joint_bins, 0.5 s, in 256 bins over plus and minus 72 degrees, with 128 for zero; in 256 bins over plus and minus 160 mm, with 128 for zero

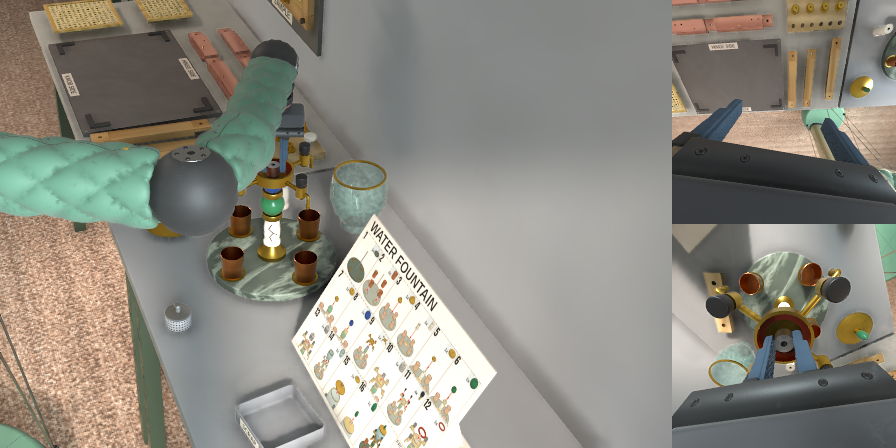R joints 94 21 -97 100 -88 83 -9, 733 78 234, 0 0 -100, -100 4 0, 25. L joints -31 87 60 115 100 -116 25, 518 636 477, 0 0 -100, 0 -100 0, 110. Torso joints 719. Base. Camera 631 -1426 1185, 12 80 -58, 99 -11 5

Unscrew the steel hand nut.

127 128 130 128 127 129 21 0 128 128 128 128 128 128 128 255 129 128 128 128
